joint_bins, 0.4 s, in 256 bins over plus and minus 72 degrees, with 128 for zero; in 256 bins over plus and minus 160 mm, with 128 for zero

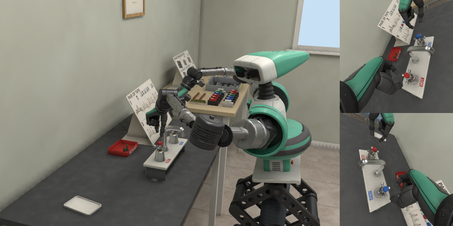R joints 125 60 -102 116 98 -57 13, 487 -122 216, 0 0 -100, 71 70 0, 14, tips 15 26 124, 15 68 125, 7 42 71, -10 40 63, -21 39 58. L joints 127 60 -104 116 100 -57 12, 486 126 217, 0 0 -100, -71 70 0, 14, tips 15 -26 124, 16 -67 126, 6 -43 70, -9 -40 63, -21 -39 57. Torso joints 215. Base. Camera -2 1510 812, 29 -90 -33, -95 -31 2

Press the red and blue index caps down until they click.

131 135 133 126 136 119 119 67 128 128 128 128 128 128 128 129 130 128 128 130 128 128 128 132 135 132 125 136 119 119 67 128 128 128 128 128 128 128 127 131 128 127 130 128 128 129 128 128 128 128
